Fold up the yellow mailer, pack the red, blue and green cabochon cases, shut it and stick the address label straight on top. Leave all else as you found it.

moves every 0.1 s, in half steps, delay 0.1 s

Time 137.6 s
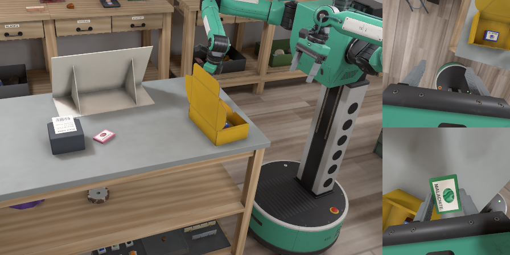C534 R540722652485599508547500588051e539653739 L613665574477597488453500588080e702617528

R536486381498548501500e496508365
R538494377498550501500e507506359
R539506379498552501500e516512364
R539508381498550501500
R531502406498538501500
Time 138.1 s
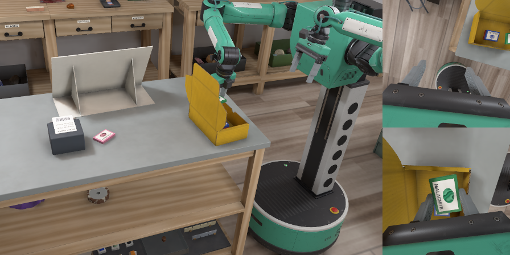C534 R549721623490598514579500561051e540655710 L613665573477597488453500588080e702618528

R521504441498526501500
R508500472
R502500496
hold
hold
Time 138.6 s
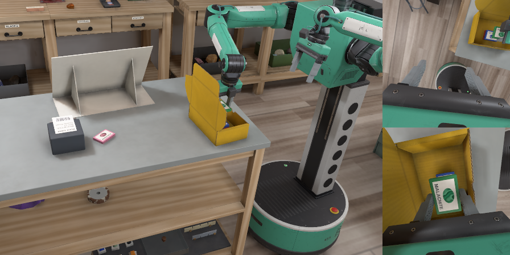C534 R553722611492598515588500548051e544657694 L613665574477597488453500588080e702617528

R501498502500502500500
hold
R503504503500500500500
R501514504
R500532503
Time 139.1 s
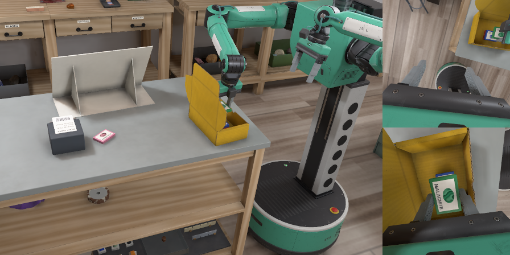C534 R553724611492598515588500548051e544658694 L613665573477597488453500588080e702617528

R500552503
R500560503
R501554504
R501536502
R503524503
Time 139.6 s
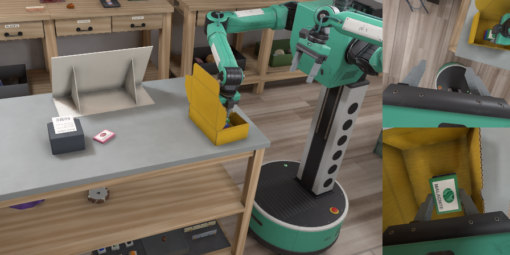C534 R553736611492598516588500548051e545664693 L613665573477597488453500588080e702617528

R500512503
R500504503
hold
hold
R501500504500500500535 L480508501498506501514
L457520499498514504500
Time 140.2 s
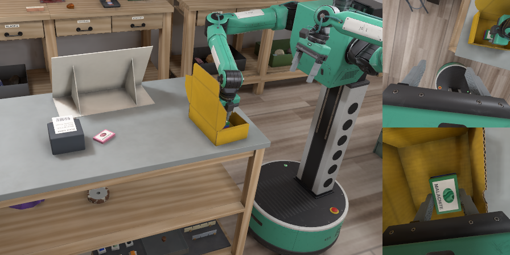C534 R553739611492599515588500548051e545666693 L613665574477597488453500588080e702617528

L426536496499524506500
R498494501 L401548494499532508500e436514496
R498468501 L388556494499536511500e423518499
R497440503500498500500 L386556494499536511500e423522499
R494424505500490503500 L387554496499536511500e419530500
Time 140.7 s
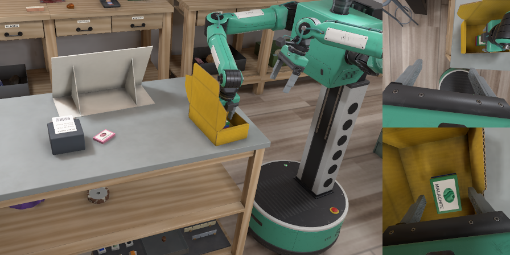C534 R552737611492598515588500548086e545665693 L592676571470595493474499597094e689620527

R491424511500480503500 L386556494497538513500e419532503
R483434517499466506500 L386556494497538513500e419536506
R475450523499454506500 L391554495499536511500e421542509
R468462527501446507500 L415542498501528510500e440534509
R473458520496436508500 L439534496498516507500e454528507
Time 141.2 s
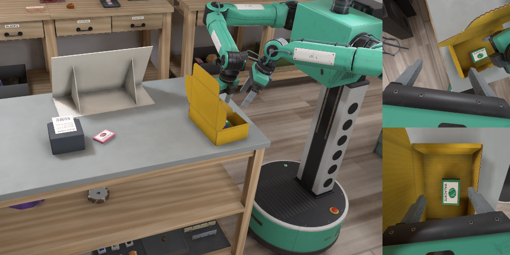C534 R547720615485598514575502566086e543654698 L563690569461592505509499600094e668628528

R468468527498438510500 L473510499497508505500e475514505
R466470528499436508500
R466470528499438508500 L500496503
R465470527499438508500
R467472525499438508500
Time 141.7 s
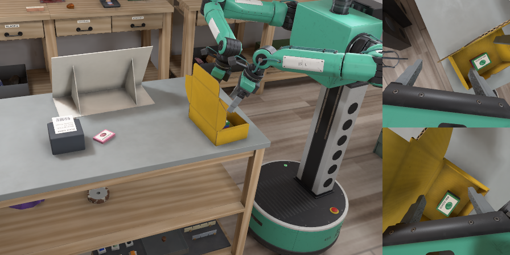C534 R539711620473596500525508596086e540648712 L555695568458591507517500599094e663631529

R467470525501438510500
R469470526501438510500
R469470526499438508500
R468470527499438508500
R471470527499438508500
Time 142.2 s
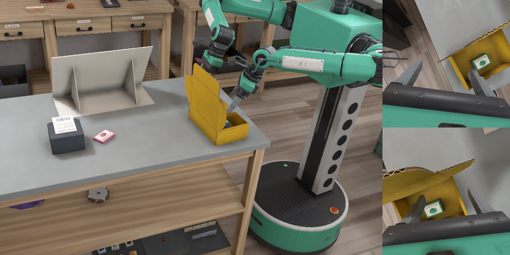C534 R530704627470594482468508594086e539645729 L555695568458591507517500599094e663631529

R472472526499438508500
R472472526499438508500e505500550
R472472526501438510500
R475472523502442509500
R481478518499454506500
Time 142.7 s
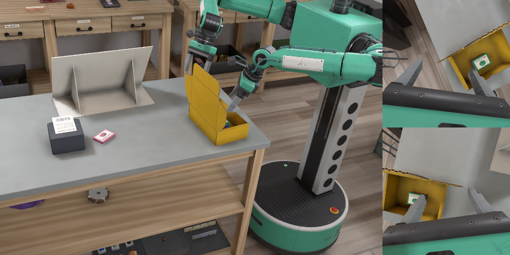C534 R522696633477591466421503561086e540645745 L554695568458591507517500599094e663631529

R487484513498470504500
R495492507500486503500
hold
hold
R500514497500500500508 L495512504
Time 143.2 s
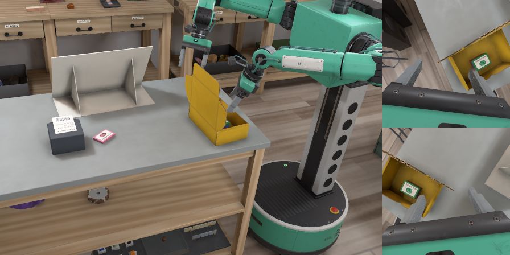C534 R518693636483590461408500540086e541647750 L554695568458591507517500599094e663631529

R498530491 L488528505
R494544484 L481544505
R492550478 L475550505
R493550480 L478550505
R496544483 L481544505e471520509
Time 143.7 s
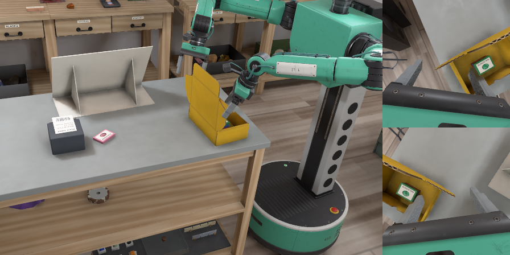C534 R517702633483591461408500540094e540651746 L550703569458591507517500599094e658635530

R497528490 L488530505e478512508
R499516493 L494516505
R500506497 L498506501
R502502499
hold
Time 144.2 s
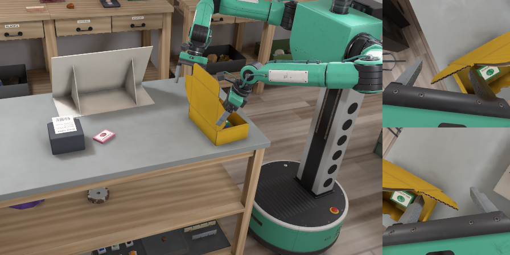C534 R516709629483590461408500540094e539654743 L547711570458591507517500599094e653638531

hold
R505498503500500500460 L505498503500500500460
R511498504500500500460 L511498507500500500460
R518498506500500500460 L515498511500500500460
R522496505501500502460 L518498516500500500460
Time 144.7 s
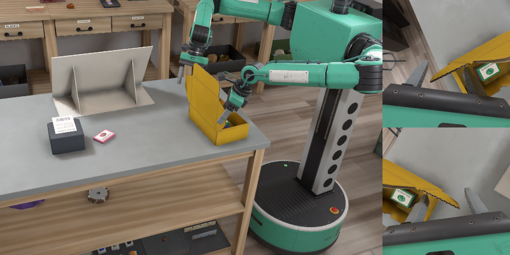C534 R517710630483591461408500540062e539654743 L548711571458591507517500599060e654638531

R527496504501502502460e500490497 L518498521500500500460
R530498498500504500460 L515496527501496502466
R529498494499514498460 L510498528500486500500
R526498491500526500460 L508498525500474500500
R523498486500542500471 L503498526500458500500e468476524
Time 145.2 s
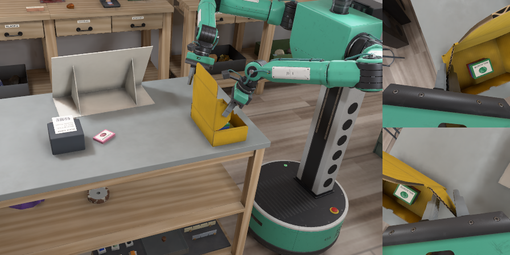C534 R524709630479591463413500550012e539652743 L552711576458591502506500600002e654636532

R517500486500556500500 L501498523502444499500e458476530
R514500488498564501500 L500498521503438500500e453478534
R515500487500564503500 L498500520501438502500
R515500490497558505500 L500500518499444506500
R516504492493548511500 L504502517496452511500
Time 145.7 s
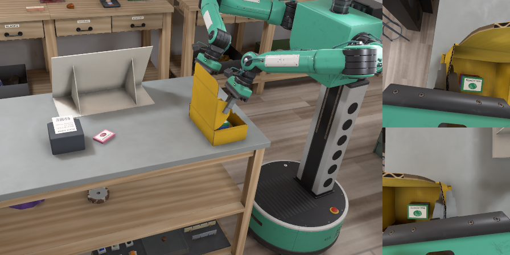C534 R527709627462590479452501588002e538649731 L551711581461589479453500588002e643630540

R520508499487534522500 L513508515492466522500
R526514507481520534500 L521514516486480533500
R527520511478508539500 L526520515481490539500e484512508
R526524512476502543500 L526522515478496542500
R526528512476500543500 L523524515477498541500
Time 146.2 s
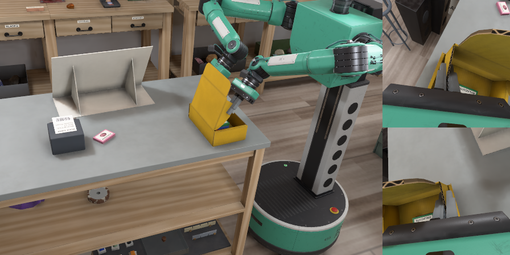C534 R532712628436573474467505594002e538651728 L555715584443572461439494579002e640631542

R525530511478500542500 L520526512478500539500
R521528509480500535500e499532477 L516524510481500534500
R519524505483500527500e504466442 L512520508485500526500e475554511
R517522502487500522500e518388391 L509516508487500522500e486564502
R514520501490498519500e536370365 L508516506489502517500e496570493
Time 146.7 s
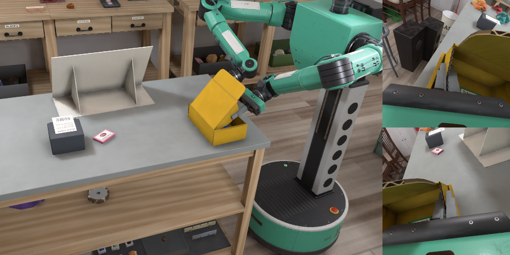C534 R537719631415538463465512593002e540648715 L560721587422537449441487580002e632648543

R511518501493498516500e544404378 L507514505490502513500e499564490
R508512501495498509500e531452422 L504508505494502508500e502540496
Re512486471 Le503512497
hold
hold
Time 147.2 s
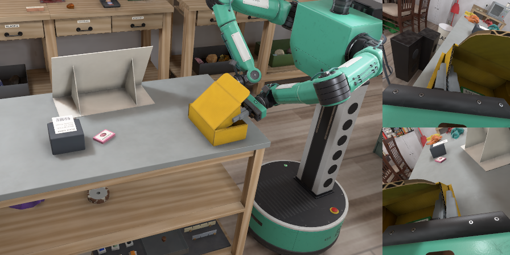C534 R537720631412529462464513593002e546635698 L561723587419528448443486581002e632657542

R503504500 L498498504499502496540
L500498503499502496540
L500498503500500497540
L501498502502500499540
L501500502500500497540
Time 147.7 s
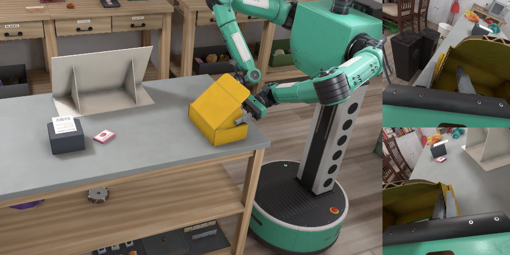C534 R538721631412528462464513592002e546635697 L561723587419529449443486581063e632657542

L500498500499500498527
L500498500
hold
L504498502
L515494508
L531490516
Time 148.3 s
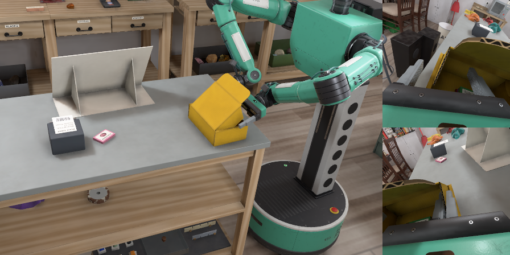C534 R538721631412528462464513592002e546635697 L561723587419529449443487581090e632657542

L553482529e498500501
L568474534500502497500e498488501
L563470528499512490500e515470490
L546472511500522482500e544450468
L529474494501536470500e592442441
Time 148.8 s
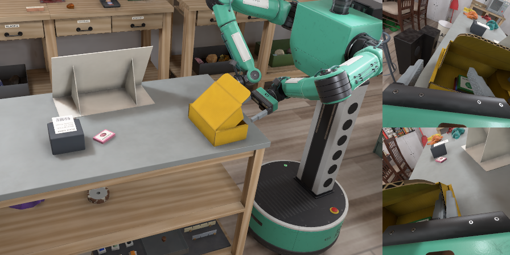C534 R538721631412528461464513592002e546635697 L575717594418534454448490585090e636651539

L514474483502546465500e627436430
L510476478504550461500e645442433
L512474480502550459500e644448445
L508470485502552459500e624452464
L505468493504552461500e589446488
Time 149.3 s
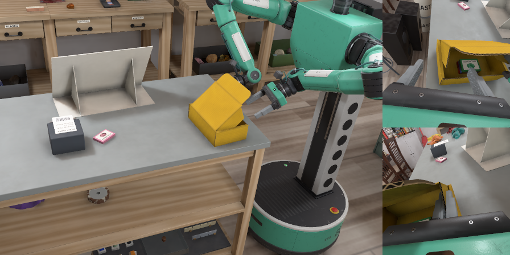C534 R538721631412528462464513592002e546635698 L579711589423562488485500599090e670636525

L496464508503548463500e542436507
L490462519503542466500e504428523
L483460527501540467500e478450524
L481458534502542465500e466490513
L481456539503546463500e448508512
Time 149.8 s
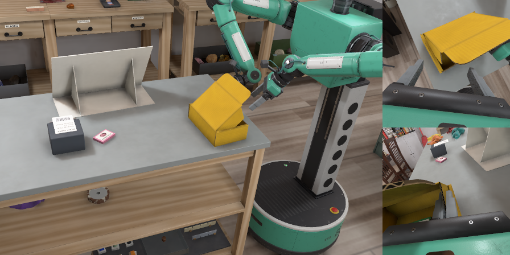C534 R538721631412528462464513592002e546635697 L577703591445582515521496598090e674624528

L481458542504548461500e429508521
L475462545504550461500e408506533
L466478552504552461500
L460494555504552461500
L454506554502550459500
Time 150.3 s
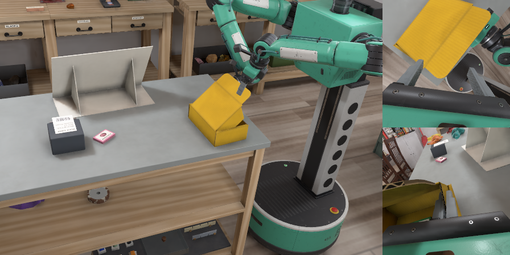C534 R538721631412528462464513592002e546635697 L570693602487593533557479579090e654625535

L451510554501550460500
L451512554502550462500e371538608
L457514549502544465500e387542611
L471518543500536472500e409542600
L490524535502528480500e443534572
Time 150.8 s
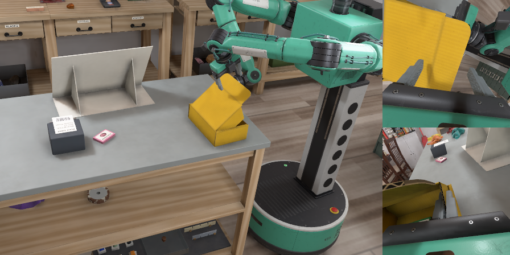C534 R538721631412528461464513592002e546635697 L557696615537588531574452547090e621635559

L511530525501516489500
L520532517499506496500
L515518508499502498500
hold
hold
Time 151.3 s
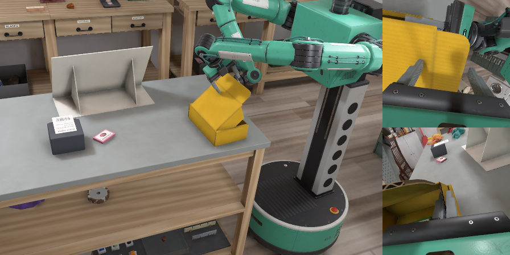C534 R538721631412528461464513592002e546635698 L558703622550583525574444536090e613641568

R501498502500500500500
hold
hold
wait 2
R501498502498500501540
R501498502498500501540
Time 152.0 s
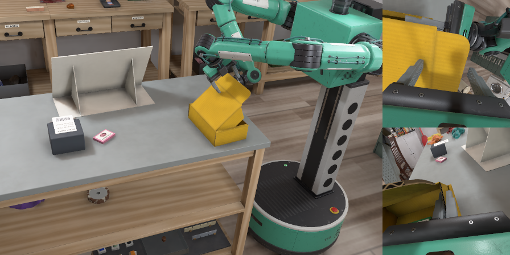C534 R538720631412529461464513592002e546635698 L558703622550583525574444536090e613641568

R503500500500500500540
R503500500500500500528
R502498499
hold
R509496505500500497500
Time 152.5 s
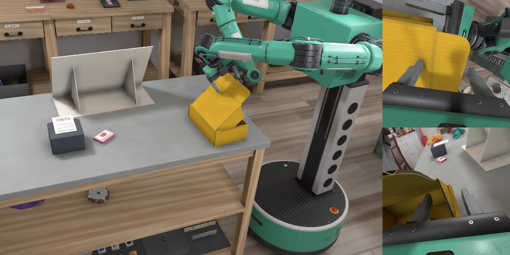C534 R537721631412528461464513592060e546635697 L558703622550583525575444536090e613641568

R523494512
R543486524
R565478534
R563474541501496492500
R537474544503490479500
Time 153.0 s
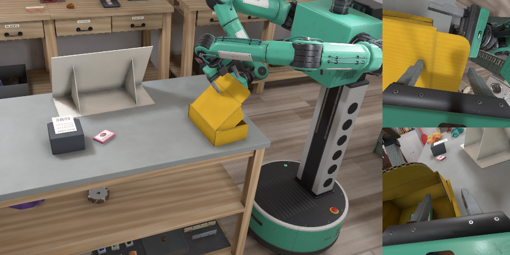C534 R548718637413531461463513592060e546634698 L558703622550583525575444536090e613641568

R503480547506486464500
R474486547509480451500
R451494538509476443500e513442706
R436502523510474440500e520480692
R434506506508476447500e516502635 L504502502498500501500
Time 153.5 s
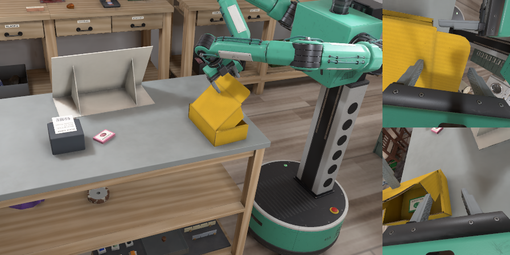C534 R543714648440564452456523586060e547619732 L558702622550583525575444537090e613641568

R445504494504482461500e510504565 L507508502498498504500
R457506489503488472500e507488512 L511510501498498507500
R463508490504490476500e511468475 L514510501496498508500
R461506491505490478500e509466464 L514510504496496508500
R464506488505490478500e501484467 L512510505496496508500
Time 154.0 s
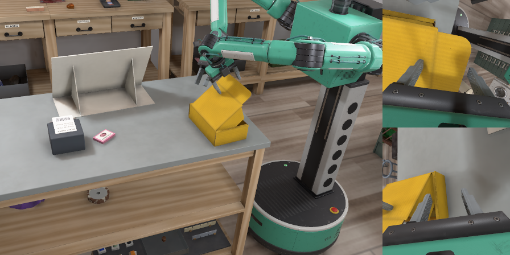C534 R530717646471580448453535581060e550616749 L559705623545586523577449539090e614639566

R472508482503492479500e489512475 L512514505495498509500
R477510475503492479500e477544488 L512516505493500511500
R481510471503490479500e468572506 L512516505495500512500
R483510473502490477500 L512514505496500511500
R485512450503488472500 L515524506493500516500
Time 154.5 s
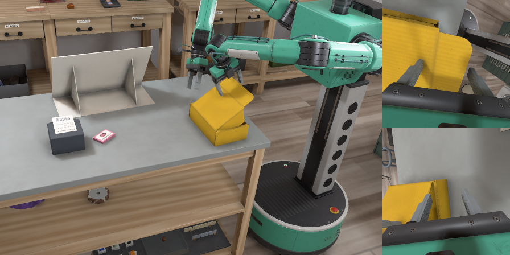C534 R522719640491586449454542578060e547622745 L561709624536591519581459543090e617637563

R491520414506484464500 L521540509485500526500
R499524386507480458500 L522552508483500533500
R501524379505480456500 L519554505484500534500e509478498
R506530396504484461500 L517554504483500533500e504476507
R512540424503488469500 L514550504483500530500e497482513
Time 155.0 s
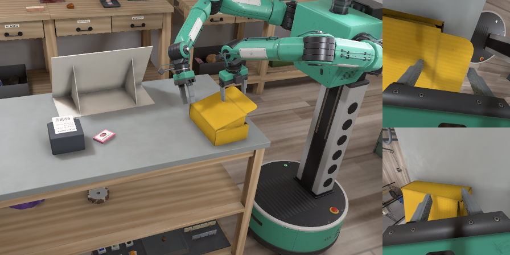C534 R519725615530584455459554574060e539647725 L565721626510599506588488546090e620632561

R516544460503492482500 L511542504486500527500e494488515
R518542487 L508534504490500522500e493492514
R514526501 L504520502495500512500e492500512
R508510504498502501500 L503508503498500504500e495504504
hold
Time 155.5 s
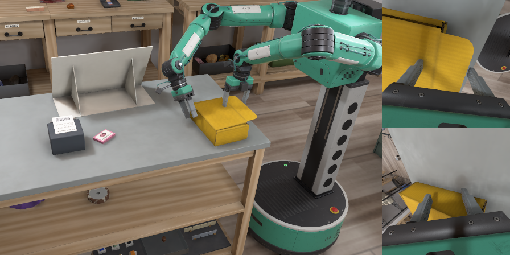C534 R522735608542581458462557573060e540660709 L567730627491600496588510546090e619627565

R500498500500500500500
hold
R503498500
R512500508500502500500 L500500497500502500500
R524500519500506500500 L498498494500504500500
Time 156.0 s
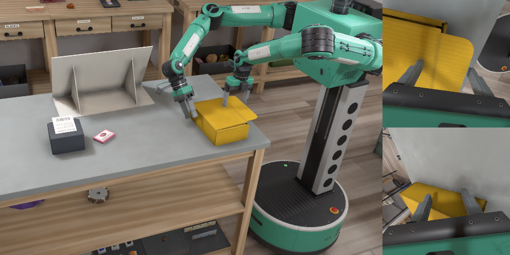C534 R523735608542581458462557573060e540661711 L567730627491600496588510546090e619627565

R528498521 L494498492498504501500
R520498515 L488500492498502504500
R512500505 L489504493496500508500
L488508492493500516500
L488510492489500525500
